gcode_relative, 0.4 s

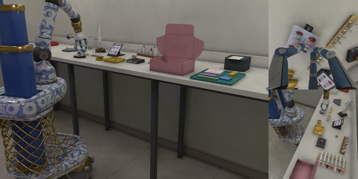R 506 -59 847, 18 -8 -98, 90 -39 20, 19, tips 0 -35 147, 8 4 147, -7 4 147. Base. Camera -1297 -922 1153, 92 24 -30, 24 -97 -1

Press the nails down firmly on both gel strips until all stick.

G91 G1 X-3.4 Y-8.9 Z-1.3 A0.0 B0.0 C0.0 S18.3
